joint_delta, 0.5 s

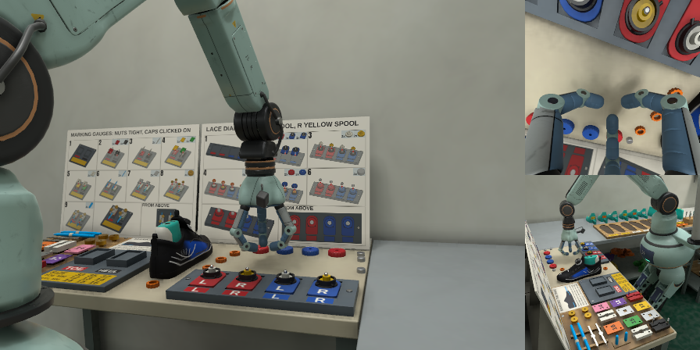R joints 9 37 98 2 37 -90, 495 -89 38, 0 -1 -100, 19 98 -1, 27, tips 0 -22 132, 19 11 132, -19 11 132. Torso joints 261. Base. Camera -264 -337 265, 95 31 -10, 30 -95 -4

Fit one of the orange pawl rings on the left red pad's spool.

R413569366481562551500t500500500i500500500m500500500 B500500500
